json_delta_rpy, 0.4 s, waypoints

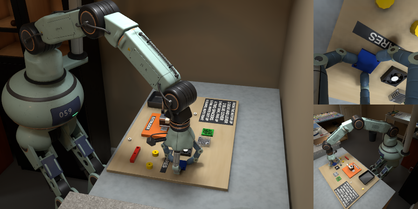R 624 -8 15, -1 3 -100, -40 92 3, 40, tips 0 -24 133, 27 13 133, -27 13 133. Base. Camera 1110 -698 717, -56 67 -49, 78 63 -3

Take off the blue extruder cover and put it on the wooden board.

{"arm": {"position": {"x": -0.2, "y": 0.0, "z": -0.3}, "grip": 0.30, "thumb": {"thumb_x": 0.0, "thumb_y": -2.1, "thumb_z": -0.1}, "index": {"index_x": 2.0, "index_y": 0.9, "index_z": 0.0}, "middle": {"middle_x": -2.0, "middle_y": 0.9, "middle_z": 0.0}}, "base": {"forward": -0.1, "left": 0.1, "turn_left": 0.0}}
